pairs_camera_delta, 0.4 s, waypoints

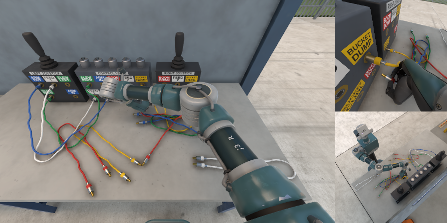R -133 -33 684, -15 26 95, 99 11 13, 1, tips 18 36 106, 18 59 109, 6 45 63, -10 43 56, -22 42 51. Base. Head 0 47. Camera 515, 0 -68 -73

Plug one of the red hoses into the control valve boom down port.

position x=+3 y=-3 z=+3 rotation rx=+0.0 ry=-0.3 rz=+0.0 grip=-1 thumb thumb_x=+4 thumb_y=+28 thumb_z=-20 index index_x=+7 index_y=-29 index_z=-23 middle middle_x=+0 middle_y=-1 middle_z=+1 ring ring_x=+0 ring_y=+0 ring_z=+0 little little_x=+0 little_y=+0 little_z=+0 | base forward=+0 left=+0 turn_left=+0.0
